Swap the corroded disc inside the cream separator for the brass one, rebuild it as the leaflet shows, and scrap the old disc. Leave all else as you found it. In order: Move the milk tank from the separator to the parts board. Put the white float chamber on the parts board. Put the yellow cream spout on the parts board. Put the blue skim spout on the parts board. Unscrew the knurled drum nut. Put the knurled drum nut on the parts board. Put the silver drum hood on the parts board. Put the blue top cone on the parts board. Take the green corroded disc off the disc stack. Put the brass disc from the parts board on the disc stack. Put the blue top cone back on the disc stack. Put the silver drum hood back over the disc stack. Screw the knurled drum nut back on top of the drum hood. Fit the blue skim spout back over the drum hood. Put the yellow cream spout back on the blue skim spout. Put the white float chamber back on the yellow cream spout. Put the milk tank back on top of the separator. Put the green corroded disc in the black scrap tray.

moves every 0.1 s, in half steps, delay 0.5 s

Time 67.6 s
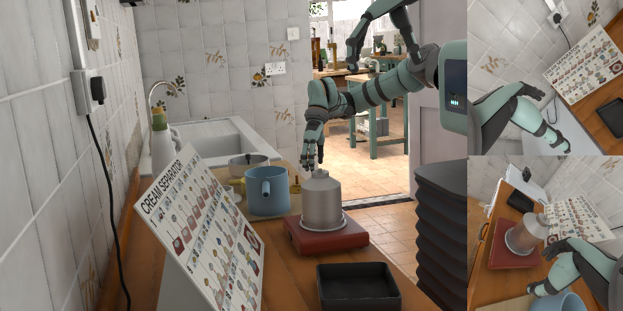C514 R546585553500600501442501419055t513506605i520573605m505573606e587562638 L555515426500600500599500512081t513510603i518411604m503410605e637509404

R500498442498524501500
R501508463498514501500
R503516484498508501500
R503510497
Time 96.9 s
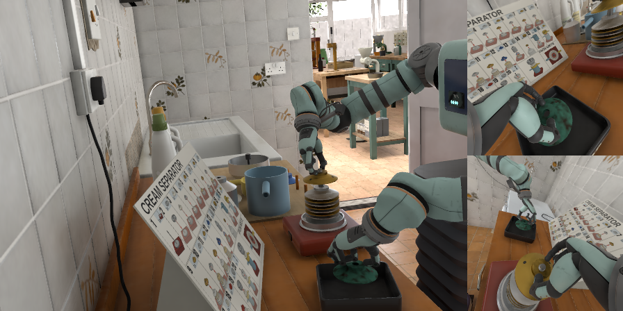C514 R544585522525596487447502415019t514517591i514559592m506538552e574568611 L548611455514593535595497469018t514482591i514441592m505462553e632563408

hold
hold
R501500502t499509497i502490496
R501504502t500504499i501496499
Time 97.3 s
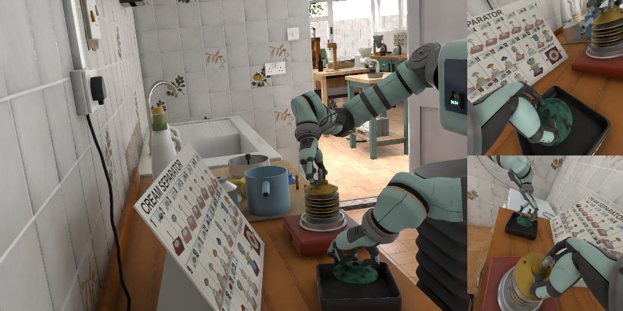C514 R544591522525596487447502415019t515517591i514559592m506538552e576571611 L548611455514593535595497469018t514482591i514441592m505462553e632563408

Rt500499500i500501500
R503502501
R503498501t499497500i499502500
R503492503t499497500i499503500
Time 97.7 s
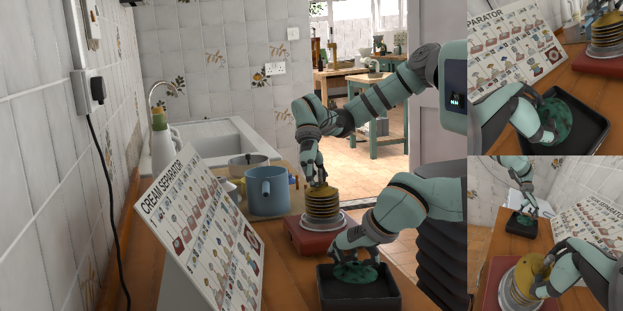C514 R544592522525596487447502415019t515517591i514559592m506538552e577572611 L548611455514593535595497469018t514482591i514441592m505462553e632563408

R503482503t499494500i499507500m500500501
R503468503i499507500m500499504
R503456503t498498499m500498506
R503448501t499500499m500498506e485476495
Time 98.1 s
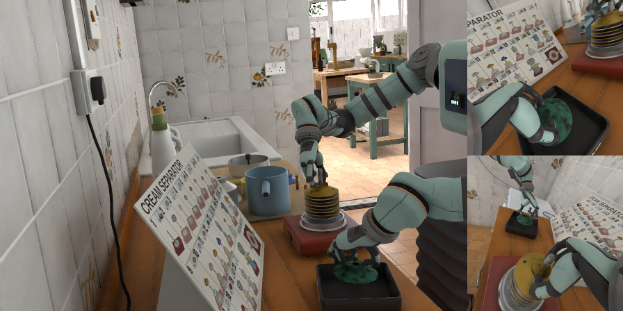C514 R544592522525596487447502415020t515516591i515559592m506538552e577572611 L548611455514593535595497469018t514482591i514441592m505462553e632563408

R501454502i500501499m500500506
R501466502
R503480501
R503492503
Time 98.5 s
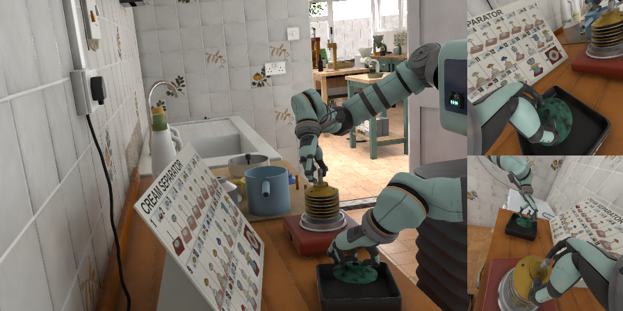C514 R544588522525596487447502415028t514511591i513566592m506537555e575570611 L548611455514593535595497469018t514482591i514441592m505462553e632563408

hold
Rm500500501
hold
Rt501499503i500502505m499500504
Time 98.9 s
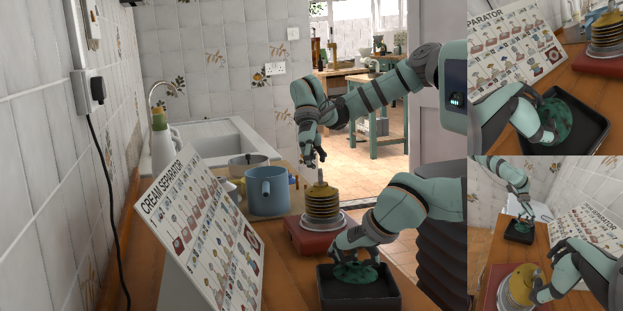C514 R544580522525596487447502415028t513511590i513567591m506537561e573565611 L548611455514593535595497469018t514482591i514441592m505462553e632563408

Rt502493510i501509512m499503519
Rt500486513i502517513m499522537
Rt498481510i504518508m500544538 Lt502489496i501510496
Rt500485504i505509502m499548524
Rt499491500i505504500m502532507
Rm501517500
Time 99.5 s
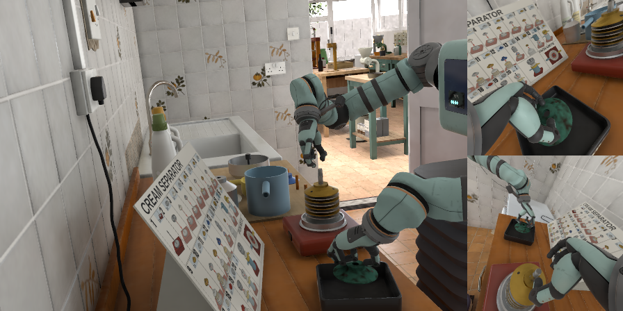C514 R544579522525596487447502415029t513511591i513568592m505537563e573564611 L548611455514593535595497469018t514482591i514441592m505462553e632563408

hold
hold
R501482508t500504501i500494501m500494500
R501468519501502502500t500509501i500488501m500488500
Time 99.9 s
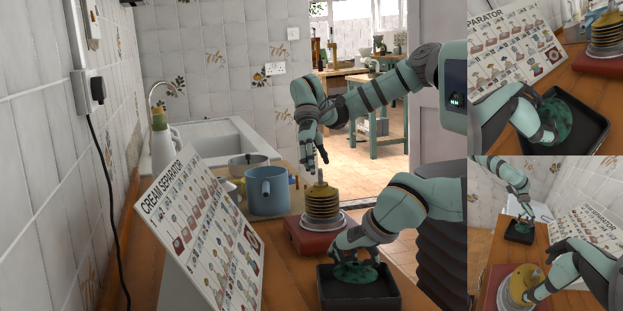C514 R544579522525596487447502415074t513493604i517588604m504573605e573564611 L548611455514593535595497469018t514482591i514441592m505462553e632563408

R500472545501504504500t500512501i500487501m500488500
R499484571503506503500t500513500i500489500m500488500
R496496591503506503500t500511500i500497500m500495500e527498567
R494502603504508505500t500505500i500497500m500495500e538504573
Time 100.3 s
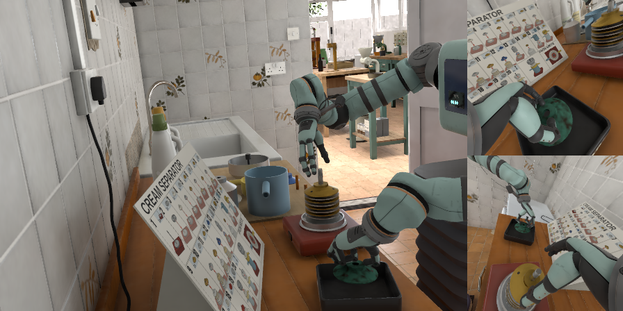C514 R544579522525596487447502415081t513490603i520589604m505589605e573564611 L548611455514593535595497469018t514482591i514441592m505462553e632563408

R495508607504508505500i501500500m500499500e545502575
R495514607507508506500t500506500i500497500m500497500e549500573
R495516605507508506500t500502500i500499500e554500569
R495518605504508505500t500503500e558502564
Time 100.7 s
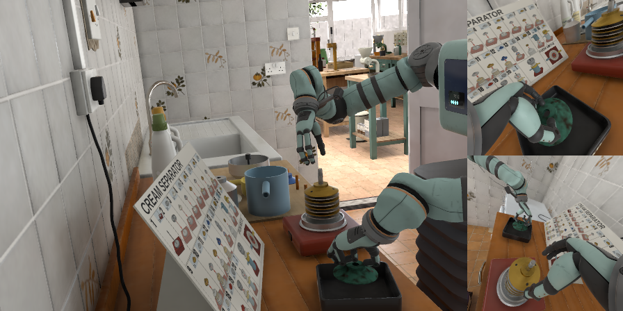C514 R543575531523597487444502417062t513501605i520575606m505576605e574561618 L548611454514593535595497469018t514482591i514441592m505462553e632563408

R495520605504508505500t500509499i500495500m500494499e561500558
R495522605506510504500t500499500i500498500m500499500e560498552
R495520605506510504500m500501500e557498545
R495520605507508506500
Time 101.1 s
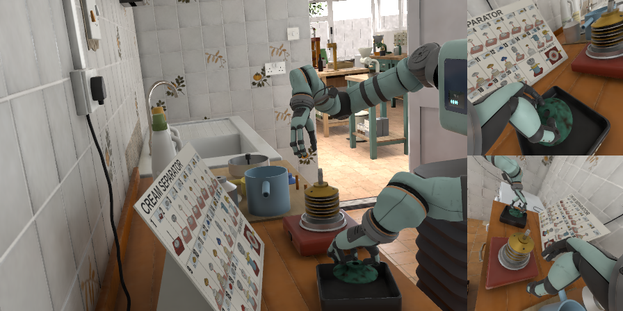C514 R542577554518598489439502421053t513507605i520573606m505572605e583561635 L548611455514593535595497469018t514482591i514441592m505462553e632563408

R494520603507508506500
R493520601507510506500
R495526600506510504500e551506521
R495532600504508505500
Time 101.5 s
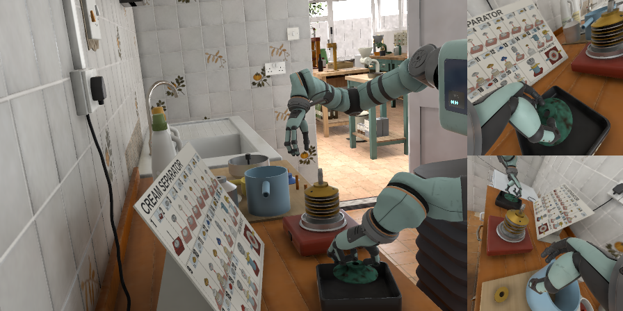C514 R540582577513599491434502425042t513514604i520569606m505568605e597561648 L548611455514593535595497469018t514482591i514441592m505462553e632563408

R494538598504508505500
R495542594507508506500
R496546591507508506500
R496548591506508504500e524526495
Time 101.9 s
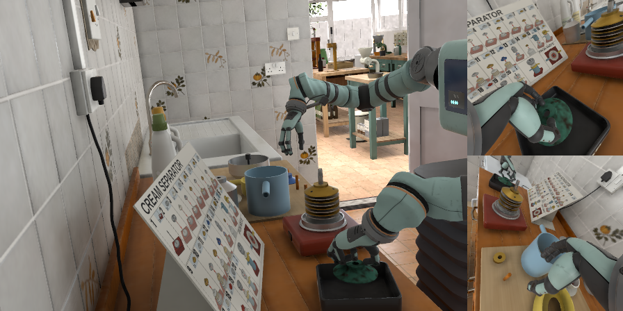C514 R538587600508599494429502430049t513509605i520570606m505570605e610560657 L548611455514593535595497469018t514482591i514441592m505462553e632563408

R494546586506508504500
R494544575504508505500
R498538552
R502532527503502501500
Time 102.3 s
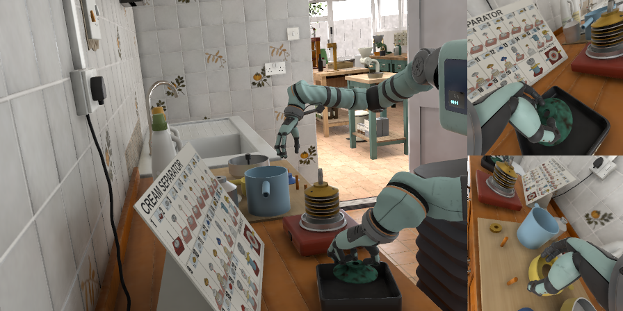C514 R536595622504600496425501434049t513509605i520570606m505571605e620563659 L548611455514593534595497469018t514482591i514441592m505462553e632563408

R501518508
hold
hold
R502496499
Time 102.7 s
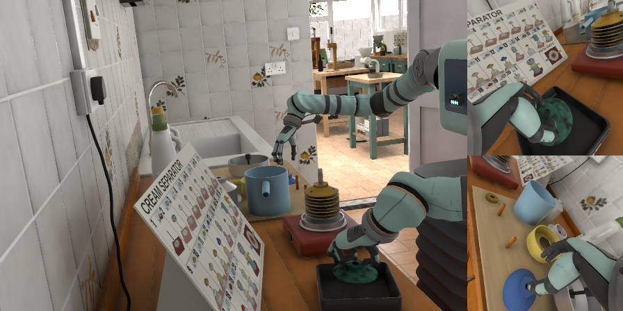C514 R535605641501600499421500439049t513509605i520570606m505571605e624568658 L548611455514593534595497469018t514482591i514441592m505462553e632563408

R502500499
R502514499 Lt500489495
R503530497501500502500t500502500i500498500m500497500
R503534497t500505500i500496500m500495500
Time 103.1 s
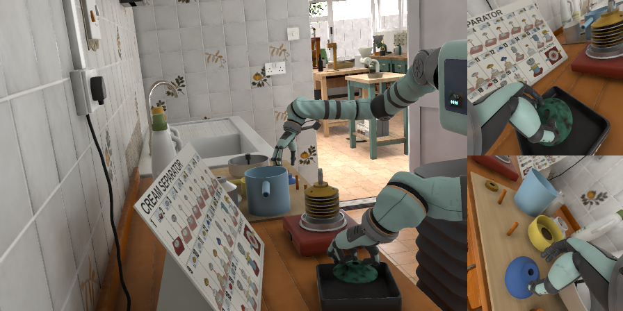C514 R535610644500600500420500439049t513509605i520570606m505571605e624570657 L548611455514593534595497469018t514482591i514441592m505462553e632563408

R502530499
R502518499t500505500i500495500m500495500
Rt500504500i500495500m500495500
Rt500504500i500494500m500495500
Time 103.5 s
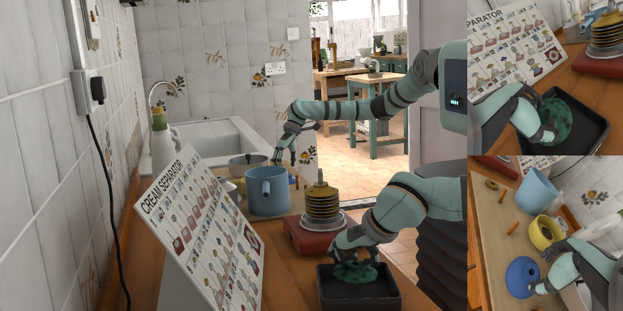C514 R535612644500600500420500439049t513509605i520570606m505571605e624571657 L548611455514593534595497469018t514482591i514441592m505462553e632563408

Rt500504500i500494500m500495500
Rt500504500i500494500m500495500
Rt500501500m500495500
Rm501500500
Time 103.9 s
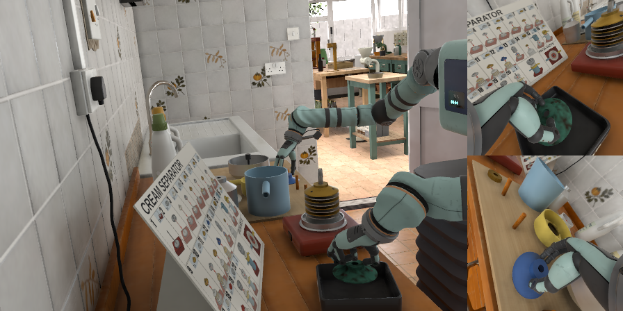C514 R535619644500600500421500439040t513513605i520566606m505566605e624574655 L548611455514593534595497469018t514482591i514441592m505462553e632563408

Rt500508499i500495499m500498499
Rt501515497i499493498m500496498
Rt502519495i499491497m500493497
hold
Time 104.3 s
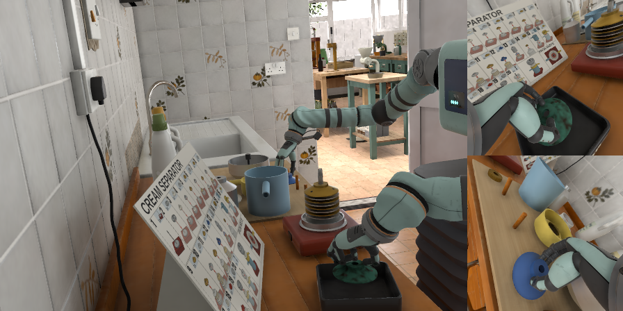C514 R535619644500600500420500439031t513517605i520560606m505560605e624574654 L548611455514593534595497469018t514482591i514441592m505462553e632563408

Rt502518496i499490498m500492498
hold
hold
R501496497
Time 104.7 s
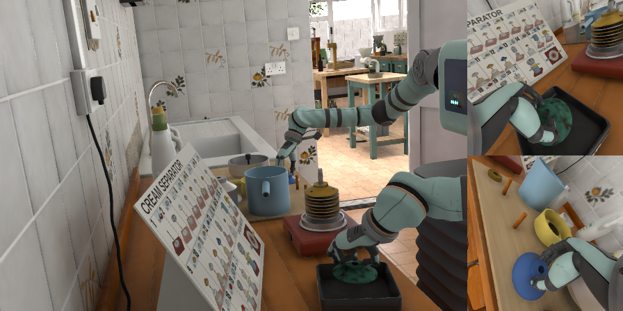C514 R535619644500600500420500439029t512517605i520558606m505559605e624574655 L548611455514593534595497469018t514482591i514441592m505462553e632563408

R503496497
hold
R502496499
hold
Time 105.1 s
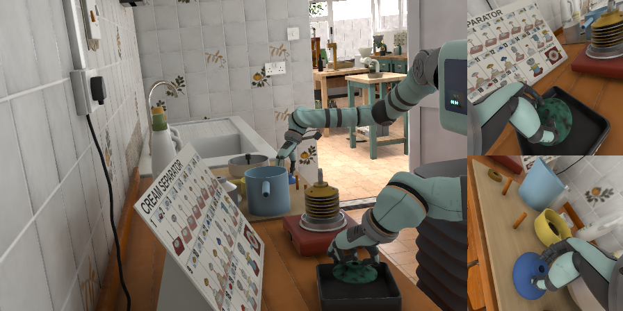C514 R535619644500600500420500439027t513518604i521558606m506558605e624574654 L548611455514593534595497469018t514482591i514441592m505462553e632563408

hold
R503480497
R503460492
R504444477
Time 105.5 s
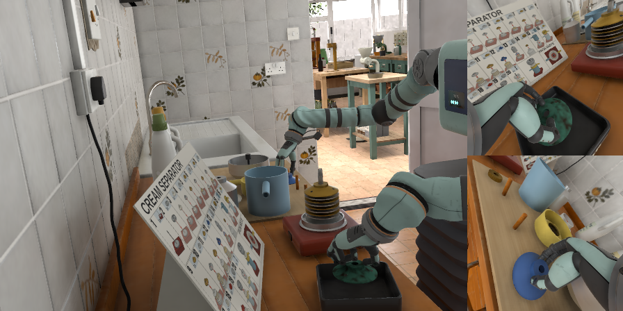C514 R535619644500600500420500439027t513518605i521558606m506558605e624574655 L548611455514593534595497469018t514482591i514441592m505462553e632563408

R506432459500502500500
R507426440e496474512
R508428424
R508434414498502501500
R510444407
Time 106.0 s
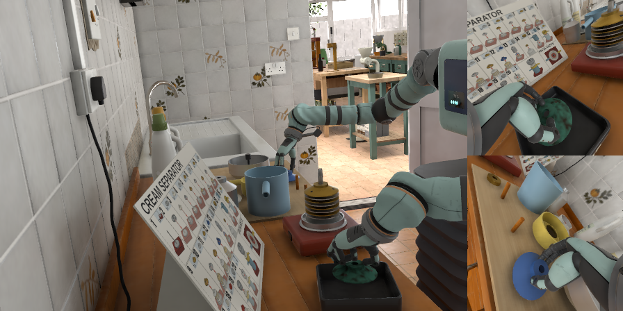C514 R535615643500600500420500439027t513518605i521558606m506558605e625572656 L548611455514593534595497469018t514482591i514441592m505462553e632563408

R511448404
R512452401499502498500e457484493 L502496499
R511456400e450492487
R509458398498502501500e444492481
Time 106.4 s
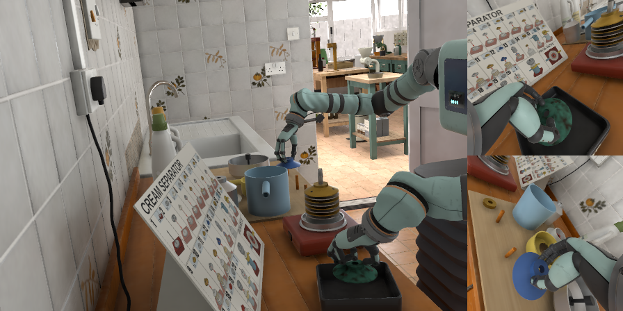C514 R536600631499600501420500440027t513518605i521558606m506558605e624566659 L548611455514593534595497469018t514482591i514441592m505462553e632563408

R509462398e439494474
R511468398e433496465
R512472395497502499500e428498457
R512472395t503517496i498489497e425498447
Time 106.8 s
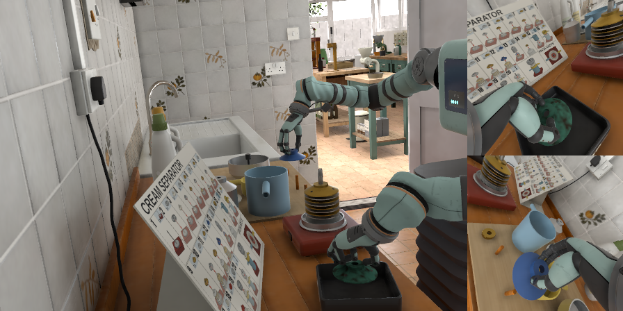C514 R538589610500600501419501442027t513518605i521558606m506558605e617561659 L548611455514593534595497469018t514482591i514441592m505462553e632563408

R510472396498502501500e424498439
R510472396498502501500e425498432
R512472395
R512472395500502500500
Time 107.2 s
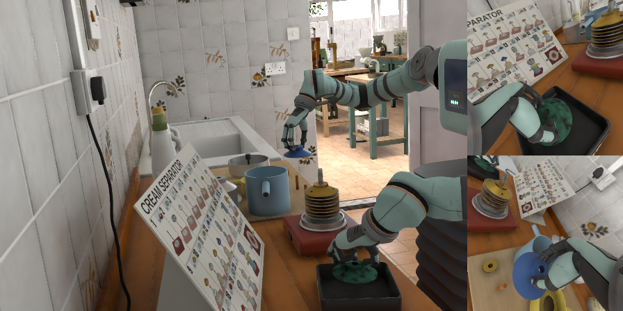C514 R539581587500600501418500443027t513518605i521558606m506558605e604560654 L548611455514593534595497469018t514482591i514441592m505462553e632563408

R511474398
R511478398498502501500e445488410
R512482401e455492408
R510486408498502501500t500518495e465490413
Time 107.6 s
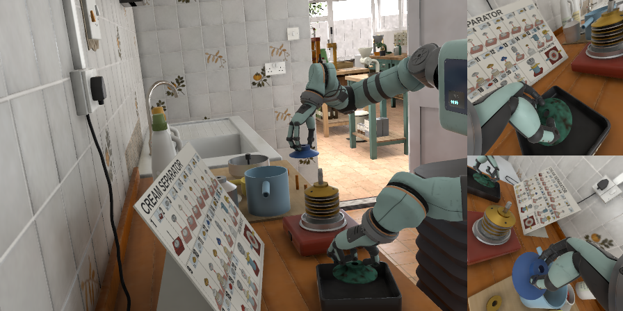C514 R541576564500600500417500444027t514518605i521558606m505558605e587559641 L548611455514593534595497469018t514482591i514441592m505462553e632563408

R508492426e478492429
R508500448e487500449
R506510472e498512471
R504516488t500515497i498491498m500494498
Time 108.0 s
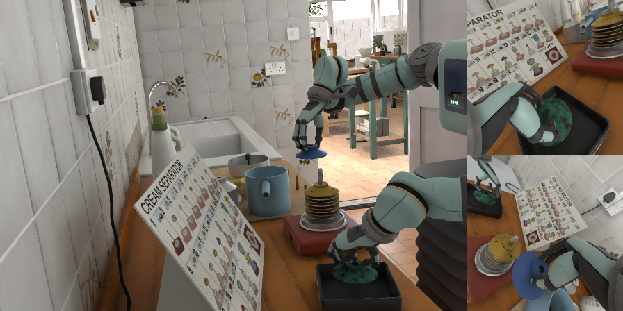C514 R543571541500600501416501446027t515518605i521558606m505558605e573554622 L548611455514593534595497469018t514482591i514441592m505462553e632563408

R503510497
hold
hold
R501498504
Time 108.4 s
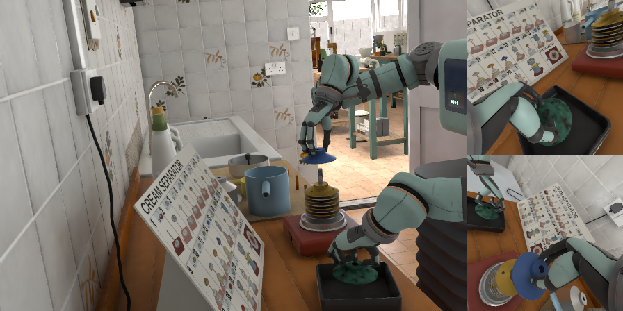C514 R544570524500600501415500447027t514518605i521558606m505558605e567552606 L548611454514593535595497469018t514482591i514441592m505462553e632563408

R501500504
R500510506497500499500
R499522509
R501528508
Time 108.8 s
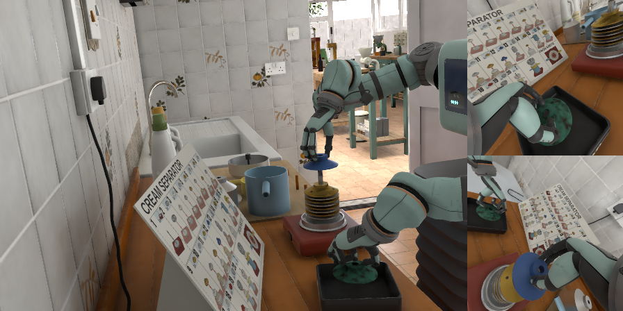C514 R544573522500600500416500446028t513518605i520558606m506558605e567555604 L548611455514593534595497469018t514482591i514441592m505462553e632563408

R501530504
R503530501
R503530501
R503528503
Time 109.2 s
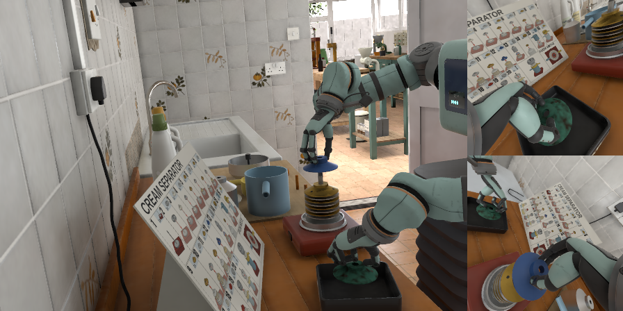C514 R544575522500600499416500446028t513518605i520558606m506558605e568556605 L548611454514593535595497469018t514482591i514441592m505462553e632563408

R501524504
R503514503
hold
hold
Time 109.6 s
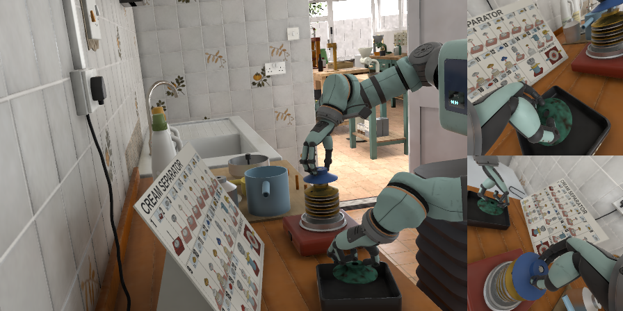C514 R544582522500600499416500446028t513518605i520558606m506558605e570561606 L548611455514593535595497469018t514482591i514441592m505462553e632563408

hold
hold
hold
R501496504
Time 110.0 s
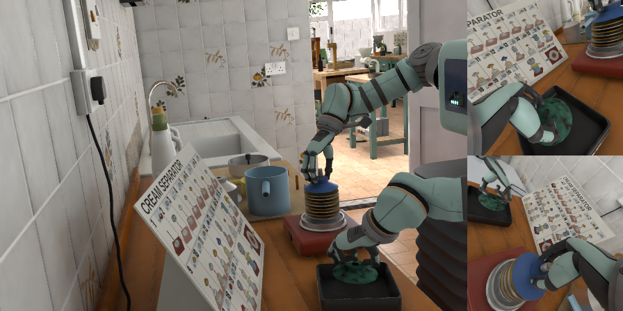C514 R544587522500600499416500446028t513518605i520558606m506558605e572564607 L548611454514593535595497469018t514482591i514441592m505462553e632563408

hold
R501498504
R501498504
hold
Rt500512497i499493498m500496498
R501502504t500504499i500498499m500498499
R501504504t500499500i500501500m500501500
Rt500499500i500501500m500501500
Rt500498500i500502500m500502500
R503496503499502498500t500498500i500502500m500503500
R503490503t500495500i499507500m500506500
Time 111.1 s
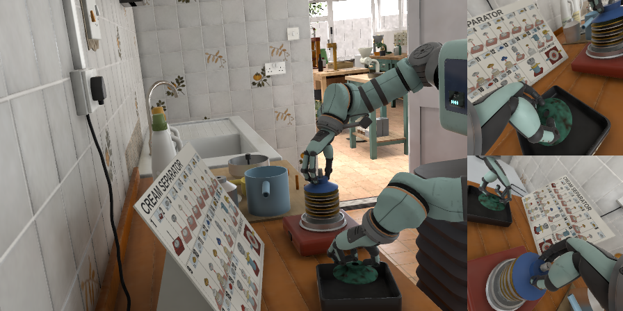C514 R544587523500600499416500446028t513518605i520558606m506558605e572564607 L548611454514593535595497469018t514482591i514441592m505462553e632563408

R503474501500500500500t499491500i499512499m500511500
R501458502t499499500i500503499m500503500
R500448504t499497500i500504500m500505500
R497444508t500496500i500505500m500506500
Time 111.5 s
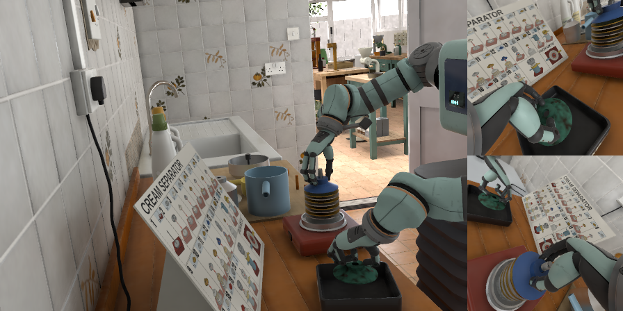C514 R544588523501600499415500447032t514515605i520560606m506560605e572565607 L548611454514593535595497469018t514482591i514441592m505462553e632563408

R488458513500502500500i500506500 Lt500490496i502511495
R474478523500506500500
R457494538500510500500e504504518
R442504550500512500500
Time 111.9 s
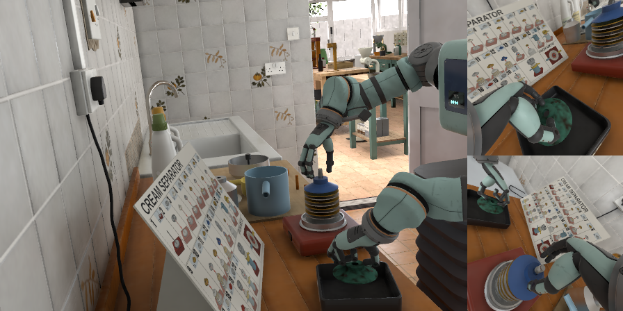C514 R544583523501600499415500447046t513509605i519569605m506568605e570562607 L548611455514593535595497469018t514482591i514441592m505462553e632563408

R429508557500514500500
R425512561501516502500
R423514563501516502500
R423514563501516502500
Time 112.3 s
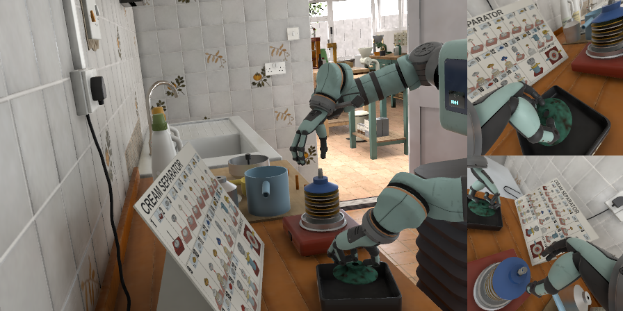C514 R539575526501600499414500450055t513506605i520573605m506573605e568556608 L548611454514593535595497469018t513482591i514441592m505462553e632563408

R423514561501516502500
R423514561501516502500
R423512561499516503500
R423512561501516502500
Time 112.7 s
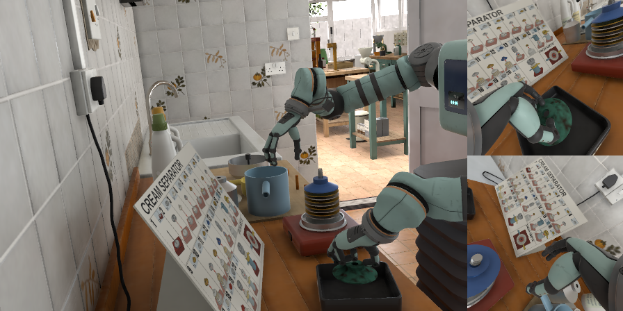C514 R523577538501600499409501459055t513506605i520573605m506574605e570557613 L548611455514593535595497469018t513482591i514441592m505462553e632563408

R423514561501516502500
R425514561501516502500
R431512556501516502500
R440510546501514502500
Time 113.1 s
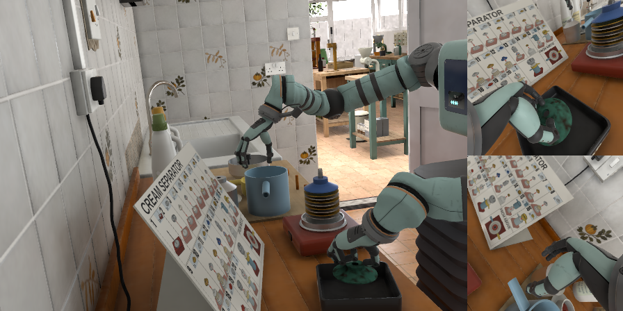C514 R506581552501600500404501470055t513506605i520573605m506574605e571557616 L548611455514593535595497469018t513482591i514441592m505462553e632563408

R462514529
R480516516501504504500
R494512507
hold
